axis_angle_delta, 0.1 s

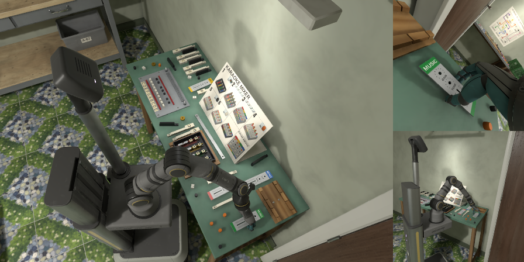R 512 -96 13, 0 0 -100, 39 -92 0, 41, tips 13 12 105, 20 65 105, 6 66 105. Base. Camera 260 -355 1247, 4 51 -86, 100 -5 1

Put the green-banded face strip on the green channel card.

gripper: 3.3; thumb: 0.0 0.4 0.0; index: 0.0 -0.5 0.0; middle: 0.0 -0.5 0.0
base: 0.0 0.0 0.0
